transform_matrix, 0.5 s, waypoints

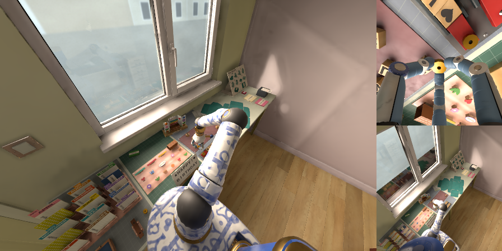R 351 -388 813, 0 0 -100, -27 96 0, 18, tips 0 -17 146, 15 9 145, -15 9 145. Base. Head -46 44. Camera -3 92 1608, 50 -52 -69, -72 -69 0
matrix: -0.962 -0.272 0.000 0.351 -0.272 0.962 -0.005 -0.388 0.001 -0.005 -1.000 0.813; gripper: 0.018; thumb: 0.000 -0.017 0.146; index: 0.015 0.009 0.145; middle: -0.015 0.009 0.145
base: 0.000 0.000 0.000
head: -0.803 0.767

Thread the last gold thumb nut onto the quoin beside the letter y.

matrix: -0.617 -0.787 -0.004 0.235 -0.787 0.617 -0.004 -0.379 0.005 0.000 -1.000 0.811; gripper: 0.003; thumb: 0.000 -0.005 0.140; index: 0.001 0.001 0.138; middle: -0.001 0.000 0.138
